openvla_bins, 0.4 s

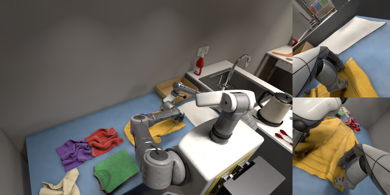R 175 109 1499, -8 76 65, -85 29 -45, 31, tips 15 27 134, 25 74 135, 6 74 135, -11 75 131. L 258 196 1407, -3 75 67, -85 33 -40, 30, tips 15 -27 134, 25 -74 135, 7 -74 135, -11 -74 131. Base. Camera 1081, 5 -75 -66

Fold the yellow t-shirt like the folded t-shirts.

128 130 130 128 128 128 76 128 128 128 128 128 128 128 128 128 128 128 128 128 130 129 128 128 128 74 128 128 128 128 128 128 128 128 128 128 128 128 128 128 128
